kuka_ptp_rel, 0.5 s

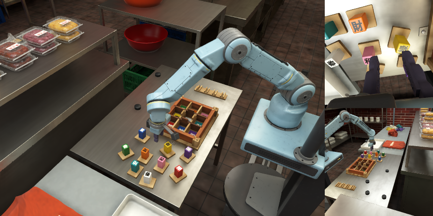R joints -42 51 3 84 -19 52 34, 497 407 128, 2 -1 -100, 0 -100 1, 33. Torso joints 502. Camera 142 1046 938, 35 -67 -66, -88 -48 3

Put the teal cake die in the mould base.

PTP_REL {A1 -6.59, A2 12.96, A3 -1.26, A4 -26.81, A5 -3.61, A6 15.91, A7 -1.56}
